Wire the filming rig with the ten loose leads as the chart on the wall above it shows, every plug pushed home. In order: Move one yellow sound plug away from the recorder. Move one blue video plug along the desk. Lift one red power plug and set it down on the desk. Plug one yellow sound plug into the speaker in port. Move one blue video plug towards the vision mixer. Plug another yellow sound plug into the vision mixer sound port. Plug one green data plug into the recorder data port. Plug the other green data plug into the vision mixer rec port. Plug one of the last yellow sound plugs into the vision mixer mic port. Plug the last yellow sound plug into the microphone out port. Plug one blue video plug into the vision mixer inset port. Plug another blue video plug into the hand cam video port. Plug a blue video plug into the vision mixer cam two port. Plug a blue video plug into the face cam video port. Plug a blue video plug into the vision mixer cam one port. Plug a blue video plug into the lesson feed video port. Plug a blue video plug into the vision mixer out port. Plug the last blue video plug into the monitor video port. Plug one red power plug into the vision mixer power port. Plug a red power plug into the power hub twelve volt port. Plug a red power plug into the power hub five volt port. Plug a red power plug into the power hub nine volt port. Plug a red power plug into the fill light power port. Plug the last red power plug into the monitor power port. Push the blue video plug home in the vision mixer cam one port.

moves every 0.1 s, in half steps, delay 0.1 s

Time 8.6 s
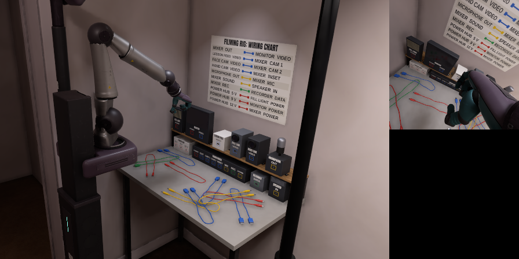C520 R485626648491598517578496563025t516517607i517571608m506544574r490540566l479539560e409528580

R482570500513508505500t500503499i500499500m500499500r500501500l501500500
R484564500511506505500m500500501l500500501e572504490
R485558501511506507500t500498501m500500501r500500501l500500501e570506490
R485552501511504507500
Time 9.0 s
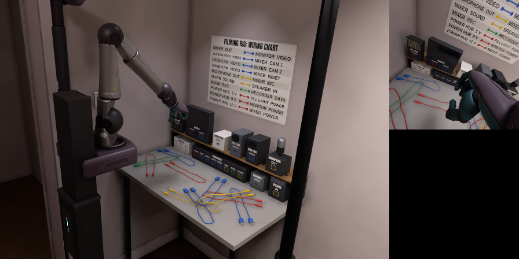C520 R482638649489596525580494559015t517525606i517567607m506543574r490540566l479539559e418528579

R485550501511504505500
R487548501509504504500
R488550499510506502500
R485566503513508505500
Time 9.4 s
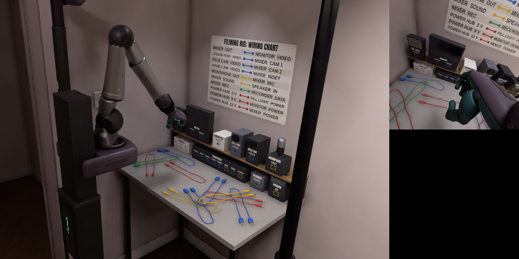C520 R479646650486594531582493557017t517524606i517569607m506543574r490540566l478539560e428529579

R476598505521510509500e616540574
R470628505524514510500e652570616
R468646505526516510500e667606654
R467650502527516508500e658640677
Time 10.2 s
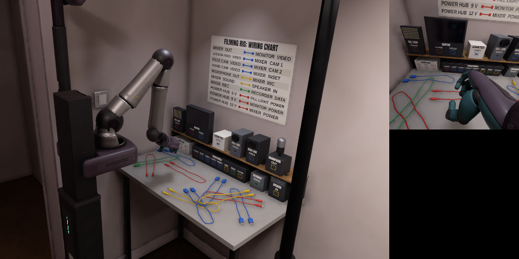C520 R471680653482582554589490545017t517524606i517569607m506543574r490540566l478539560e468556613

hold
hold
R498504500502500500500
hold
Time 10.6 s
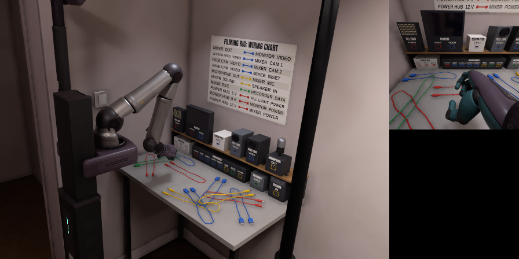C520 R469688653483579559590489541017t517524606i517569607m506543574r490540566l478539560e476569619

hold
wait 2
R500498500502500500500
R501498504505498503500
R504496511508498508500e514504477
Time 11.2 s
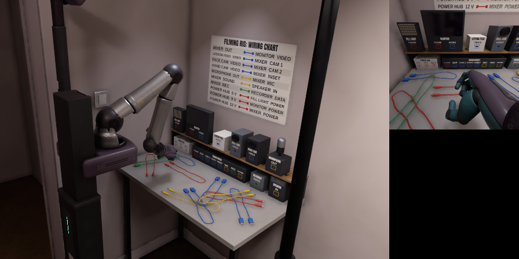C520 R469689654483579559590489541017t517524606i517569607m506543574r490540566l478539560e476570619

R507494516514496511500e523506464
R512492519519494515500e532508452
R515488522523492518500e536512443
R521484523526492519500e541514430
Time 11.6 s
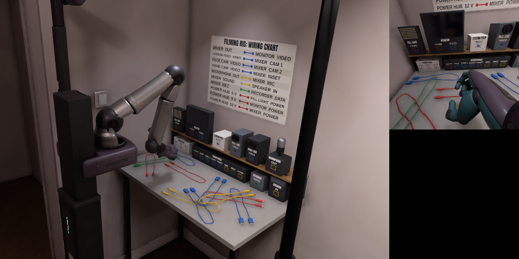C520 R469688656478574564590490542017t517524606i517569607m506543574r490540566l478539560e479571614

R528480521528490521500e542516415
R535476516530488519500e543520403
R545472509531486518500e542520391
R554470496531484516500e539522380
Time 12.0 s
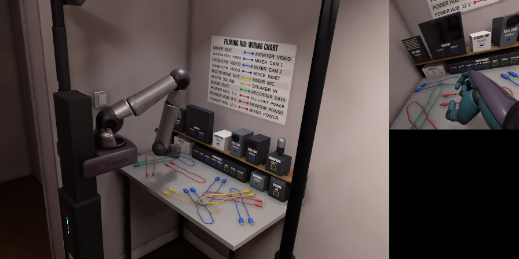C520 R473685660467561572589494546017t517524606i517569607m506543574r490540566l478539560e485573603

R564470482528484513500e533524368
R572472465524484510500e523526358
R580474449519484505500e513526349
R586482430515484499500e503528347
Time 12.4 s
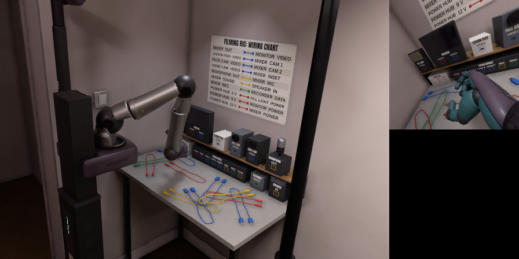C520 R481680660457546577585493552017t517524606i517569607m506543574r490540566l478539560e491576584

R595488411510488494500e491530344
R599496394503490488500e479530345
R603504376495494486500e466530346
R603512360488500483500e453528349
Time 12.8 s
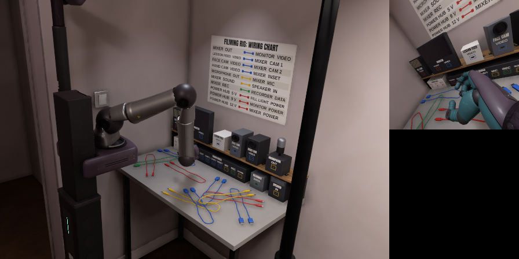C520 R495677648452542577581488557017t517524606i517569607m506543574r490540566l478539560e490581560

R602520345482504481500e444528355
R601524333478510480500e435528364
R597526323474514481500e429528374
R590526318471516483500e424524386
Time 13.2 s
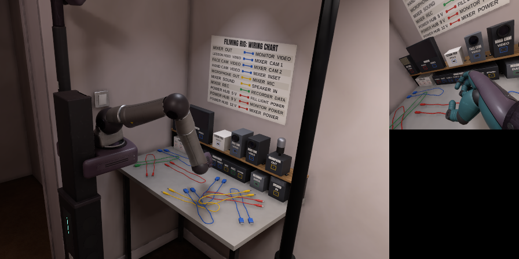C520 R512680625457552574580485558017t517524606i517569607m506543574r490540566l478539560e483585537

R580526317471520485500e421522397
R569524321471522485500e423520410
R558522331472522487500e428518423
R547518345474520490500e435516437
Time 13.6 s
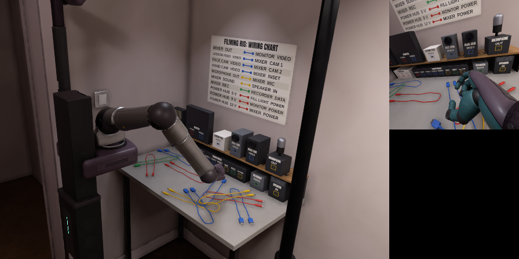C520 R526685597469566568584486552017t517524606i517569607m506543574r490540566l478539560e471589520

R536514365478520491500e444514450
R526510387481516493500e452510460
R519506412485514494500e462506470
R512504441e474506480
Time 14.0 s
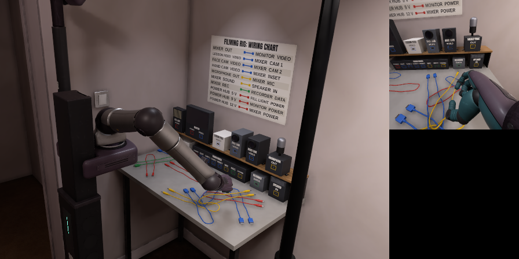C520 R533688572480576562589488544017t517524606i517569607m506543574r490540566l478539560e460592510

R505502468494506499500
R501500488496502499500
hold
hold
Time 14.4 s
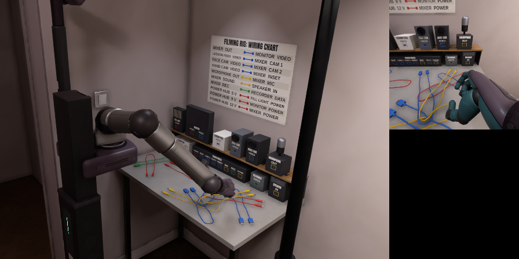C520 R535689567483578560590489541017t517524606i517569607m506543574r490540566l478539560e458592509

hold
hold
hold
R498498501
R496498501
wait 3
R506500512497508503500t500504500i500497500
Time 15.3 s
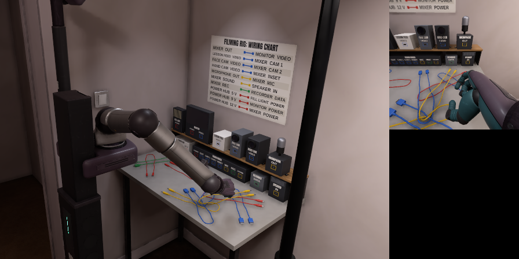C520 R534689567483579559590489541017t517524606i517569607m506543574r490540566l478539560e458592509

R515502524492516508500t501506498i501494498m500500499r500500499l501500499
R529506550485532519500t500503500i500497500m500500501r499500500l501500500
R545510570481548528500t501507497i501493497m500500499r500500499l500500499
R559516592480566534500t500500501i500501501m500500501r500500501l500500501
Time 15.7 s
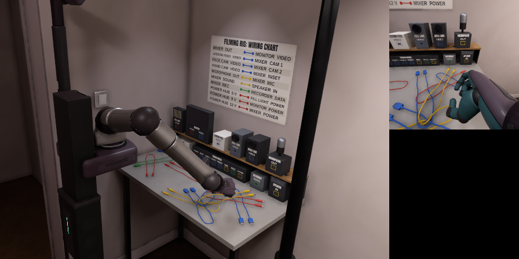C520 R536689569484580558593494535010t517529605i518565606m506543574r490540566l479539559e460589511

R568522604482580535500t501504498i501494498m500500499r500500499l500500499
R571526611483594529500t500497502i499503502m500500501r500500501l500500501
R570532613485606521500
R566538614483616510500e594526623
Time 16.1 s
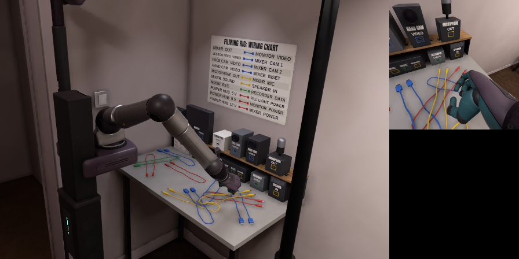C520 R547692584490583555599513497006t518532605i518562606m506543574r490540566l479539559e473581526

R563542616479624501500e604550645
R559540615473624494500e607568681
R553538609467618490500e597584699
R539532589469596491500
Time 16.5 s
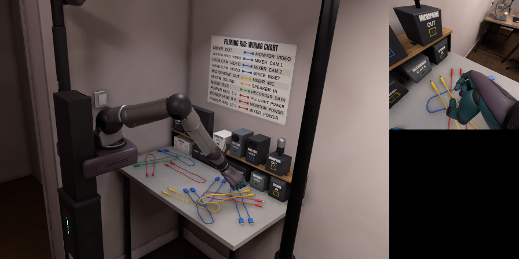C520 R559699601519588544578514439011t517529607i517565608m506543575r490540567l478539560e488587546

R523526567475572494500
R509514539484544496500
hold
R501502506
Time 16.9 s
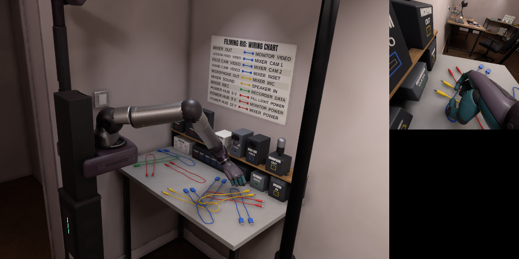C520 R566704612536591519544501410011t517529607i517565608m506543575r490540567l478539560e498598571

hold
hold
hold
R500508498t500498500i500502500
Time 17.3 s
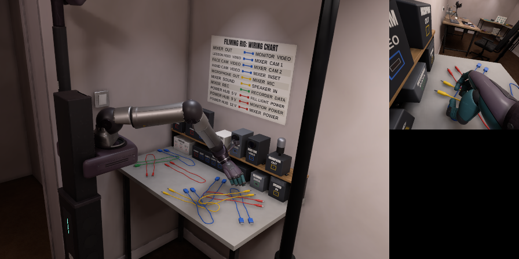C520 R566704613537591516540500408011t517529607i517565608m506543575r490540567l478539560e498599573

R503516495500498500500
R510534492500496500500
R514546491
R516552492500496500500
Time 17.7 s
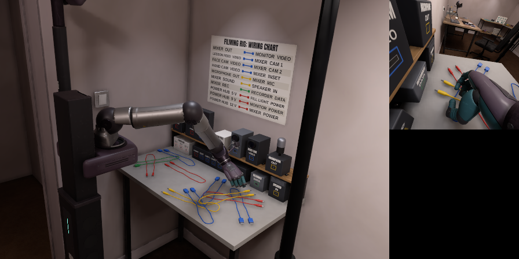C520 R567706612537591517541500409013t517527607i517567608m506543575r490540567l478539560e498601573

R515548495500496500500
R516536500
R519524507
R522514509
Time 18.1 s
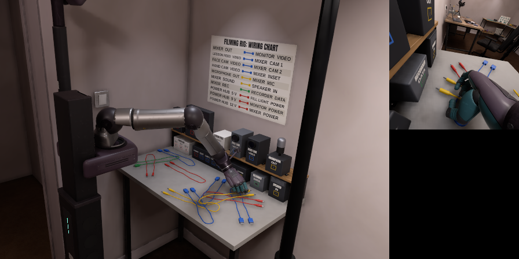C520 R570714611537591517543500410014t517527607i517567608m506543575r490540567l478539560e499607575

R522506511
R518502510
R515500508
hold
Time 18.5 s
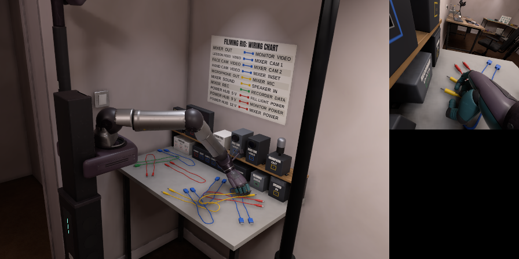C520 R573716613537591517543500410013t517527607i517567608m506543575r490540567l478539560e500610577

hold
hold
hold
hold
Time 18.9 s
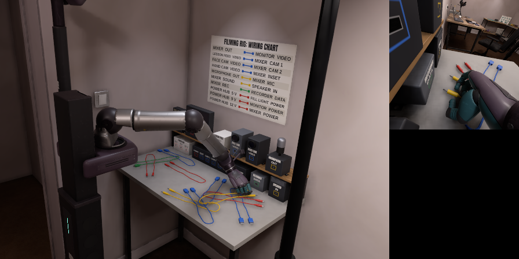C520 R575716613537591518543500410013t517527607i517567608m506543575r490540567l478539560e500611578

hold
hold
R499496498
hold
hold
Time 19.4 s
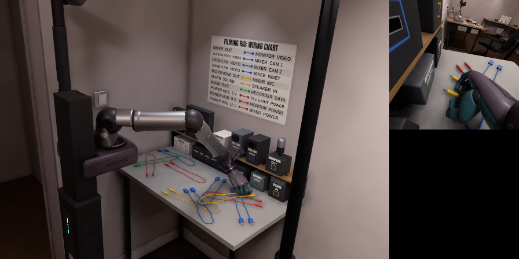C520 R574716613537591518543500410013t517527607i517567608m506543575r490540567l478539560e500611578

Rt500505500i500495500
hold
Ri500495500
Rt500502500i501495500
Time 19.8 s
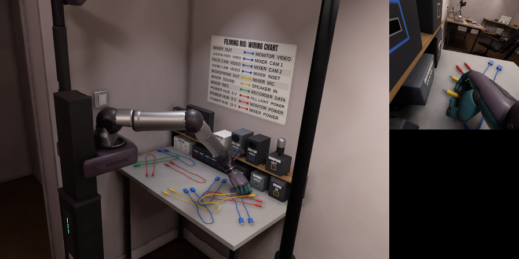C520 R575716613537591518543500410008t517530607i518564608m506543575r490540567l478539560e500611577

Ri501495500
Rt500501500i501495500
Rt500503500i500495500
Rt500503500i500495500
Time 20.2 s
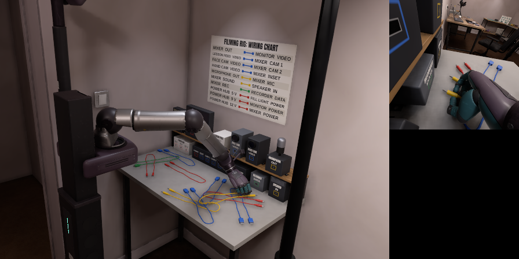C520 R575716613537591518543500410003t517532607i519558608m506543575r490540567l478539560e500611577

Rt500504500i500495500
R496500499t500499499i500499499
Rt501510494i502489493m500500498r500500498l501500498
R498502500t503521485i505481484m500500497r500500497
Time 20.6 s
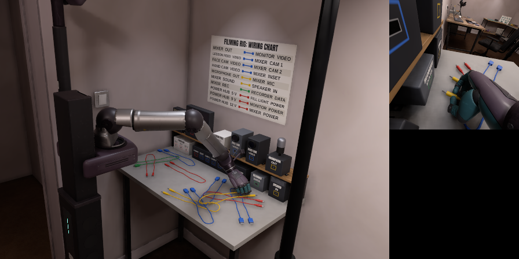C520 R575716613537591518543500410000t517534607i518555609m506543574r490540567l478539560e500611577

R498502500t504528479i506475478m500500497l501500497
Rm500500497r500500497
Rt504529478i506474478m500500497r500500497l501500497
R498502500t504529477m500500497r500500497
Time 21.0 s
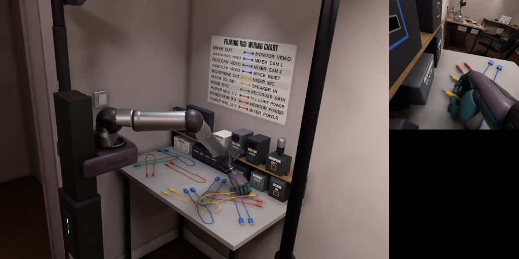C520 R574716613537591518543500410000t518535607i519555608m506543571r490540563l479539557e500611577

Rm500500497r500500497l500500498
Rm500500497r500500497l500500498
hold
Rm500500497r500501497l500501498
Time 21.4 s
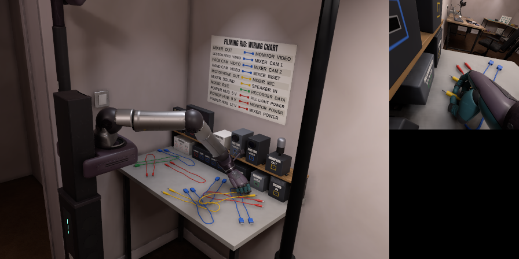C520 R574716613537591518543500410000t518535608i519555608m506543567r490540560l479539554e500611578

hold
hold
Rt504528476m500501499l502498502
hold
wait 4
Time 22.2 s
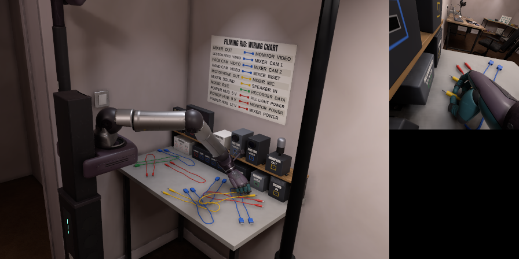C520 R574716613537591518543500410000t518535608i519555608m506544564r491541557l480538554e500611578

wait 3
R498494500
R496482499
R485458494500500502500
R469432491501498504500
R443402480503496507500
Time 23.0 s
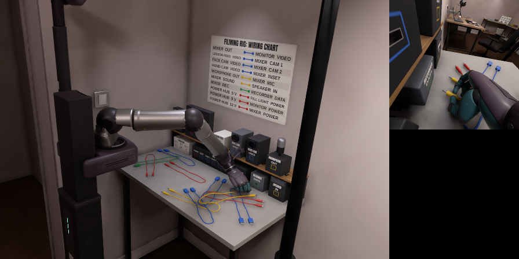C520 R574713613536592517543500410000t518535608i519555608m507544564r491541557l480538554e500609577

R418382473504492511500
R393366465505492514500e454360415
R378358461506490518500e437354409
R368356457506490520500e419352409
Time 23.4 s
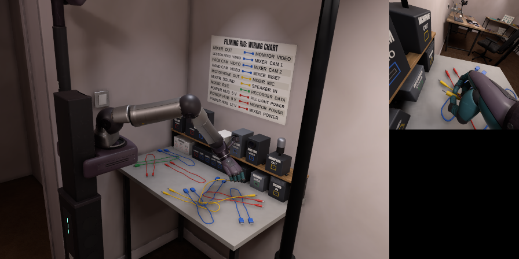C520 R561696609531593521546505411000t518535608i519555608m507544564r491541557l480538554e496592568

R364354456506488520500e401354413
R363354455506490520500
R362354457508490520500
R364354458508490520500
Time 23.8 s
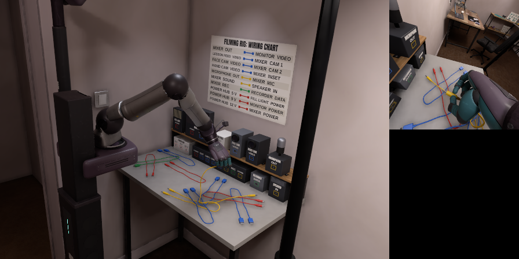C520 R541673603521595525550512414000t518535608i519555608m506544564r491541557l480538554e482569554

R368352459505490522500e336378445
R383346464506490520500e330392456
R404336471506490520500e334412465
R435324481506492520500e350434475
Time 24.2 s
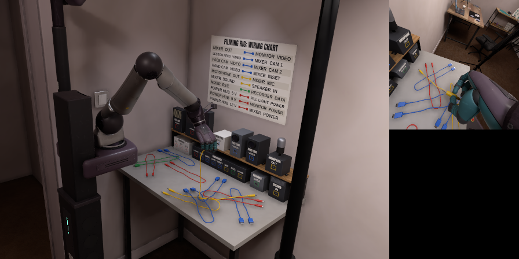C520 R521650596510595529552520417000t518535608i519555608m506544564r491541557l480538554e458549545

R462314489504492517500e379456482
R480316497504492517500e413474486
R491328502505492515500e441486490
R495360503505494514500
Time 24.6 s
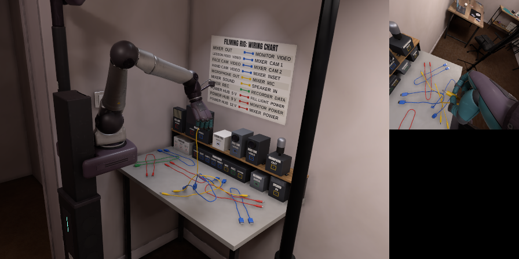C520 R515622594501595531553526419000t518535608i519555608m507544564r491541557l480538554e437540542

R498396501
R498436501
hold
hold
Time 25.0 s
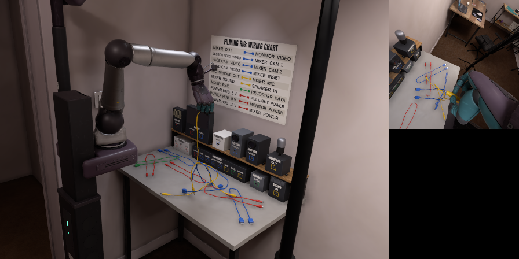C520 R514607595496594533553530421000t518535608i519555608m506544564r491541557l480538554e433539541

hold
hold
hold
hold
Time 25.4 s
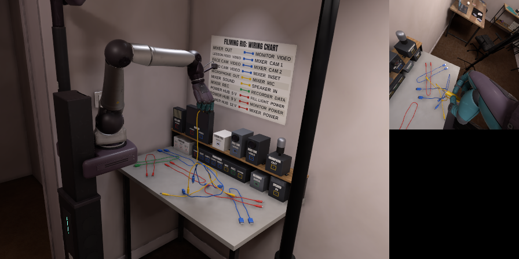C520 R514606595495594533553530421000t518535608i519555608m506544564r491541557l480538554e433539541

hold
hold
hold
hold
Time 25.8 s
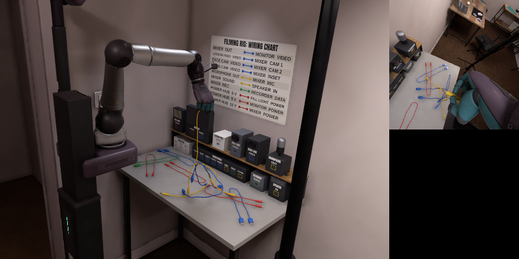C520 R514606595495594533553530421000t518535608i519555608m507544564r491541557l480538554e433539541

hold
hold
hold
hold
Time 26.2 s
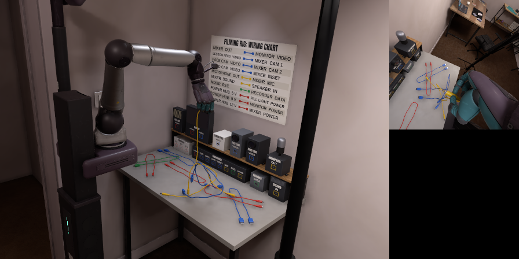C520 R514606595495594533553530421000t518535608i519555608m506544564r491541557l480538554e433539541

hold
R495498505
R491498512500498500500
R484498523500496500500
R477498536498494500500
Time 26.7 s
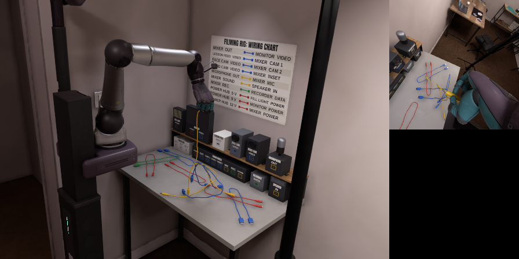C520 R514606595495594533553530421000t518535608i519555608m506544564r491541557l480538554e433539541

R469498552496492499500
R462498567496490499500e499484531
R453498579497488497500e498482536
R449498587497486497500e496480542
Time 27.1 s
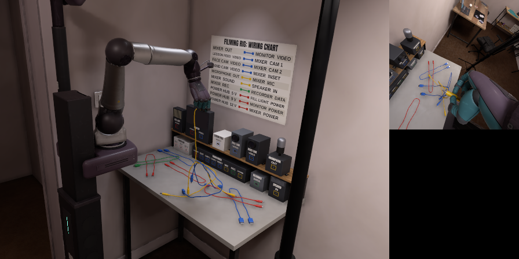C520 R510606602495595532556529423000t518535608i519555608m506544564r491541557l480538554e433538544

R446500592497486497500
R446500592497486497500
R448504589497486497500
R450510583495484497500e498484551
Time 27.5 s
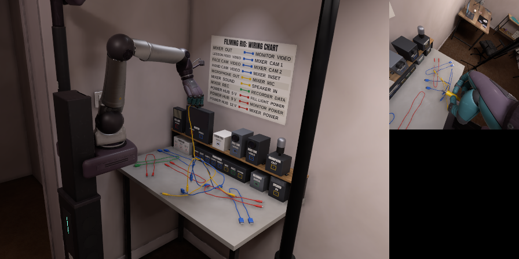C520 R502606616494595529562526426000t518535608i519555608m507544564r491541557l480538554e432535551

R456518576495482495500e498484551
R461524569495480495500e497486549
R467532560495480495500
R471540553495478495500
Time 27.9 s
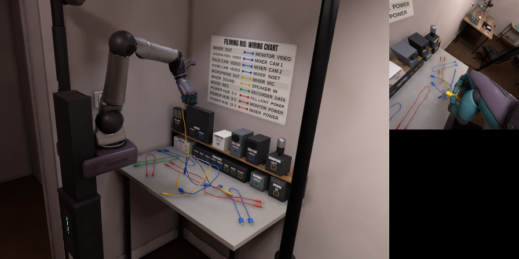C520 R495608629494596526569523432000t518535608i519555608m506544564r491541557l480538554e433533558

R474546547496478493500
R477550544496478493500
R479552536496478493500
R481554528494478492500
